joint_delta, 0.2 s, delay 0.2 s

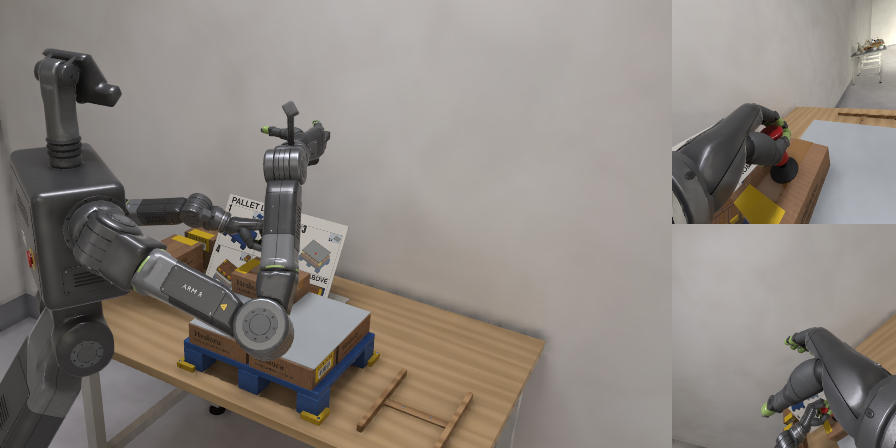R joints 60 52 -22 121 -96 49 -82, 432 -115 1392, 3 100 -3, 100 -3 -2, 96, tips 15 -12 123, 21 106 124, 4 106 125, -13 107 122, -28 104 102. L joints 24 43 -40 116 27 -36 50, 482 91 982, 30 -53 -79, -88 17 -45, 0, tips 22 -58 115, 24 -66 123, 6 -71 125, -8 -28 83, -18 -32 68. Torso joints 372. Base. Camera -241 -1400 1832, 48 77 -41, 86 -51 5

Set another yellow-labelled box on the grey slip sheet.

R500500500499500500499500t500500500 L592493466465623393496500t491479483i498518494m499517493r498493510l499500500 B500500500
